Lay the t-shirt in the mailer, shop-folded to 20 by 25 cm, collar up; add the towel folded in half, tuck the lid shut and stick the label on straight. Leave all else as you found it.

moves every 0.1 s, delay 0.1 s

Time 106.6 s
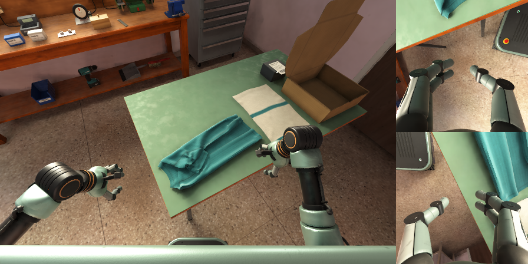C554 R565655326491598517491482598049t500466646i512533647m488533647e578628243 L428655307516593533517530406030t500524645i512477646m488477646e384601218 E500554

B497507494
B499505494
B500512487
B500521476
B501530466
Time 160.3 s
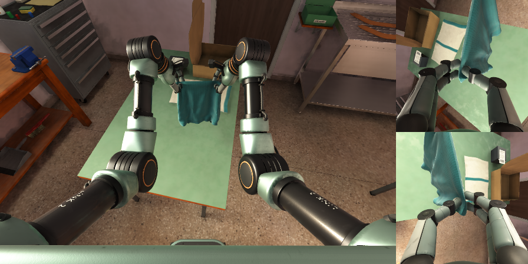C554 R519613390470583548517456588002t500492642i512510645m488511646e540603292 L482613391531583546515544411001t500508642i512490646m488489646e460602294 E500554

B504452540
B504447544
B505444547
B506439551
Lt500478487 B506437553
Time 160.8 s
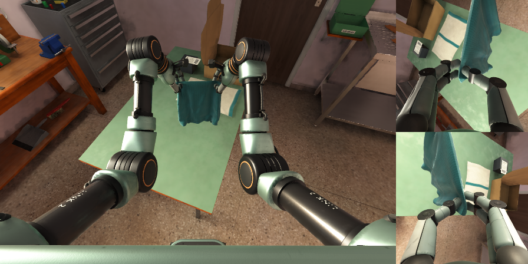C554 R519613391470583548517456588002t500492642i512510645m488511646e540603293 L482613391531583546515544411001t500508642i512490646m488489646e460602294 E500554

B506434555
L501499499 B507431557
B507429559
B507429560
B507428560
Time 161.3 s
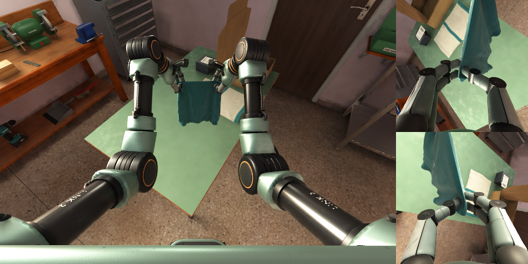C554 R519613391470583548517456588002t500491642i512510645m488511646e540603293 L482613391531583546515544411001t500508642i512490646m488489646e460602294 E500554

B507428560
B508426562
B508429559
B507429559
B507430559
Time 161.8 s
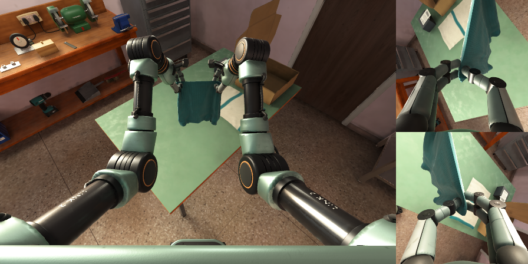C554 R518613391470583548517456588002t500491642i512510645m488511646e540603293 L482613391531583546515544411001t500507642i512490646m488489646e459602294 E500554

B506432557
B506434555
B506437552
B506442548
B505444547
